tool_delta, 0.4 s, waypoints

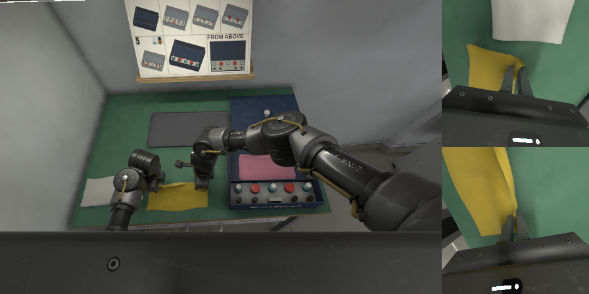R -88 805 293, -17 98 -5, -7 4 100, 8. L -258 806 285, -7 100 -3, -2 2 100, 11. Base. Head 0 60. Camera 819, 0 87 50, 100 0 0

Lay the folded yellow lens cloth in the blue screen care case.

R499498502501500500499 L500495501500500500494 B500500500 E501500
